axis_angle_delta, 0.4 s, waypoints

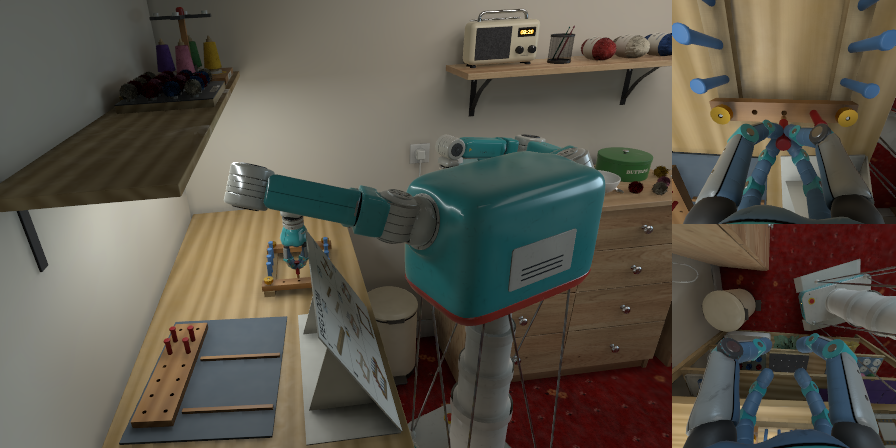R 367 -136 147, -2 1 -100, -50 87 2, 40, tips 0 -27 123, 27 0 123, 0 26 123, -26 0 123. L 393 384 96, 1 0 -100, 40 -92 0, 6, tips 0 10 122, 10 0 122, 0 -10 122, -10 0 122. Base. Camera -718 775 792, 81 -38 -44, -45 -89 -5

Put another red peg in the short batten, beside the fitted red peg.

right position: 0.0 0.0 0.0; rotation: -0.26 -0.53 -0.81 0.4; gripper: 3.9; thumb: 0.0 0.0 0.0; index: 0.0 0.0 0.0; middle: 0.0 0.0 0.0; ring: 0.0 0.0 0.0
left position: 0.0 0.1 -0.4; rotation: 0.14 0.39 0.91 0.6; gripper: 0.0; thumb: 0.0 -1.5 -0.9; index: -2.0 0.0 -1.3; middle: 0.0 2.2 -1.4; ring: 2.0 0.0 -1.4
base: 0.0 0.0 0.0
